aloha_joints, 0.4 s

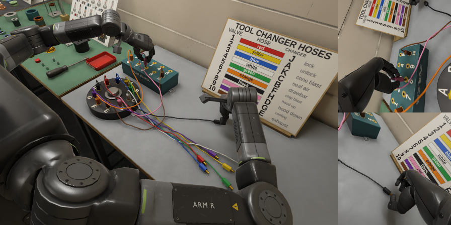R joints 61 46 -61 88 67 -57 4, 566 -217 40, 0 0 -100, 84 54 0, 15, tips 17 26 106, 17 68 107, 6 43 74, -10 40 66, -21 39 60. L joints 72 46 -67 96 59 -61 -3, 582 197 122, 26 22 -94, -69 73 -2, 7, tips 14 -33 124, 25 -57 126, 6 -55 125, -10 -43 55, -22 -42 51. Torso joints 313. Base. Camera 17 -406 645, 53 43 -73, 64 -77 0
[1.255, 0.796, -1.165, 1.681, 1.027, -1.070, -0.055, 0.07, 0.014, -0.033, 0.124, 0.025, -0.057, 0.126, 0.006, -0.055, 0.125, -0.010, -0.043, 0.055, -0.022, -0.042, 0.051, 1.060, 0.809, -1.067, 1.542, 1.165, -1.004, 0.068, 0.15, 0.017, 0.026, 0.106, 0.017, 0.068, 0.107, 0.006, 0.043, 0.074, -0.010, 0.040, 0.066, -0.021, 0.039, 0.060, 0.313, 0.000, 0.000, 0.000]

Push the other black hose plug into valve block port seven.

[1.210, 0.822, -1.149, 1.687, 1.022, -0.988, -0.056, 0.00, 0.016, -0.047, 0.120, 0.023, -0.049, 0.123, 0.005, -0.049, 0.122, -0.010, -0.044, 0.055, -0.022, -0.041, 0.051, 1.060, 0.809, -1.067, 1.541, 1.165, -1.003, 0.068, 0.15, 0.017, 0.026, 0.106, 0.017, 0.069, 0.108, 0.006, 0.043, 0.075, -0.010, 0.040, 0.067, -0.021, 0.039, 0.060, 0.313, 0.000, 0.000, 0.000]
